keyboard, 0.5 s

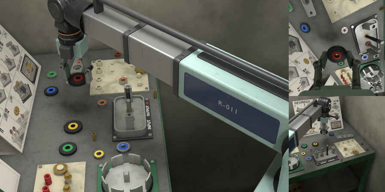R -232 793 1091, -1 100 0, 95 1 -32, 55. Base. Camera 934, -3 62 78, 100 5 0

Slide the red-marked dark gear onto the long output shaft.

> d104 f1 s16 e14 x10
